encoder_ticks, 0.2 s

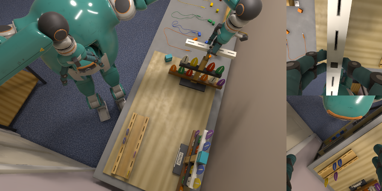R joints 123 45 -60 118 124 -97 4, 263 -15 380, 0 0 -100, -19 98 0, 126, tips 0 -75 146, 12 74 147, -12 74 147. L joints 67 110 -46 91 -64 106 -36, 335 516 319, -15 -11 -98, 73 -68 -4, 18, tips 0 18 145, 12 -17 146, -12 -17 146. Torso joints 468. Base. Camera 664 57 985, -34 15 -93, 41 91 -1
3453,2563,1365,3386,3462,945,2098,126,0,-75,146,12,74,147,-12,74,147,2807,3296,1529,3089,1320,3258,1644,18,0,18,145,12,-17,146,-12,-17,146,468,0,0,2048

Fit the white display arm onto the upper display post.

3453,2563,1366,3387,3462,945,2099,126,0,-75,146,12,74,147,-12,74,147,2815,3270,1538,3074,1308,3270,1660,3,0,-3,136,12,2,139,-12,0,139,468,0,0,2048
